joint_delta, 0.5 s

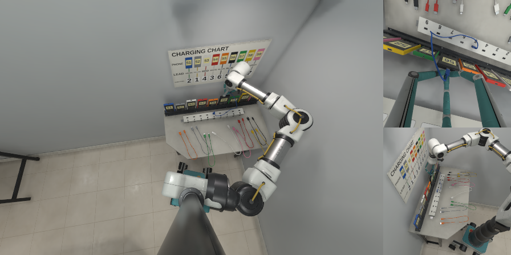R joints 98 33 -101 91 90 -74 -41, 689 -119 189, 17 8 -98, -17 98 5, 3, tips 0 -10 199, 4 9 198, -4 0 197. Torso joints 433. Base. Camera 37 4 1082, 35 7 -93, 20 -98 0

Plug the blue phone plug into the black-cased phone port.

R494500502499501501484501t500514495i489482493m513495495 B500500500
